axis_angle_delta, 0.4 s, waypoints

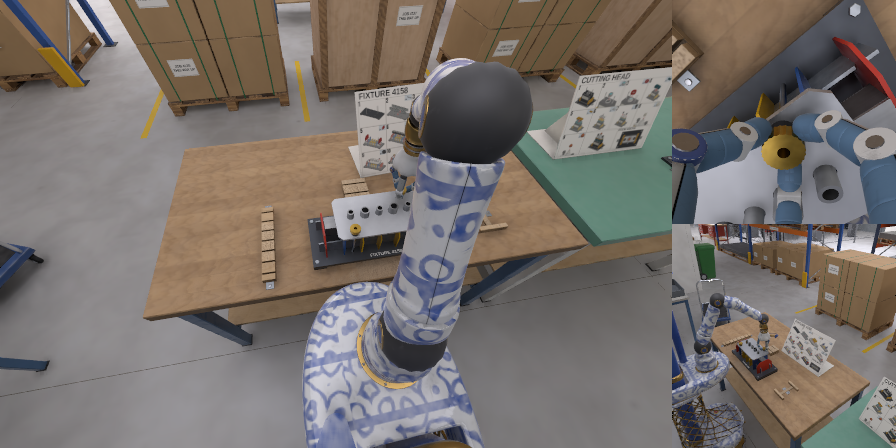R 459 -145 155, -1 0 -100, -94 -35 1, 22, tips 0 -18 146, 17 6 146, -16 14 147. Base. Camera 9 138 714, 54 -10 -83, -18 -98 0

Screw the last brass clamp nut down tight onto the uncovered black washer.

position: -0.1 0.1 0.2; gripper: 2.2; thumb: 0.0 -0.1 0.0; index: 0.1 0.0 0.0; middle: 0.0 0.1 0.0
base: 0.0 0.0 0.0
